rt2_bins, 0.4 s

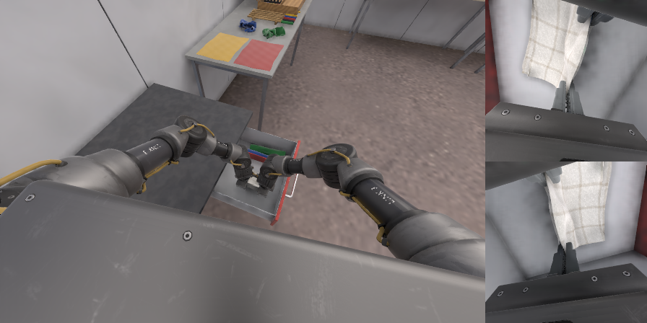R 441 -35 682, 13 -2 -99, 98 -17 13, 3. L 462 73 681, 14 -3 -99, -98 16 -14, 4. Base. Head 12 60. Camera 115 14 1523, 49 10 -87, 21 -98 0

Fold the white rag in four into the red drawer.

0 123 129 125 128 128 128 255 124 129 126 128 128 128 254 128 128 128 128 128
